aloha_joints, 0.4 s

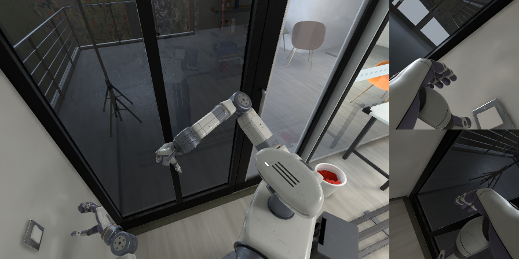R joints 124 20 -92 103 -94 87 -96, 502 10 1258, 0 0 -100, 100 0 0, 96, tips 15 -12 123, 21 106 124, 4 106 125, -13 107 122, -28 104 102. L joints 51 65 -50 114 -3 -45 -14, 665 364 1193, 79 62 0, -62 79 0, 70, tips 15 -4 124, 21 -89 126, 4 -89 126, -12 -90 122, -27 -91 108. Torso joints 752. Base. Camera 102 370 1915, 43 -62 -66, -84 -54 -4
[0.882, 1.128, -0.869, 1.990, -0.054, -0.779, -0.242, 0.73, 0.015, -0.004, 0.124, 0.021, -0.089, 0.126, 0.004, -0.089, 0.126, -0.012, -0.090, 0.122, -0.027, -0.091, 0.108, 2.156, 0.341, -1.610, 1.798, -1.640, 1.526, -1.682, 1.00, 0.015, -0.012, 0.123, 0.021, 0.106, 0.124, 0.004, 0.106, 0.125, -0.013, 0.107, 0.122, -0.028, 0.104, 0.102, 0.752, 0.000, 0.000, 0.000]

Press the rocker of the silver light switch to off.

[1.068, 1.029, -0.945, 1.611, 0.146, -0.473, -0.435, 0.74, 0.015, -0.004, 0.125, 0.021, -0.089, 0.126, 0.004, -0.089, 0.126, -0.013, -0.090, 0.122, -0.027, -0.092, 0.109, 2.156, 0.341, -1.609, 1.797, -1.640, 1.526, -1.683, 1.00, 0.015, -0.012, 0.123, 0.021, 0.106, 0.124, 0.004, 0.106, 0.125, -0.013, 0.107, 0.122, -0.028, 0.104, 0.102, 0.752, 0.000, 0.000, 0.000]
